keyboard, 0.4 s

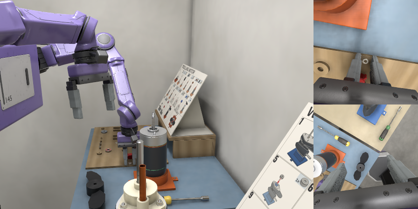R -164 200 686, 13 98 -12, -66 0 -75, 94. L -109 514 1009, 0 100 0, -99 0 -14, 24. Base. Camera 535, 0 26 97, 100 0 0

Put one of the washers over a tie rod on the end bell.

L> r2 x2
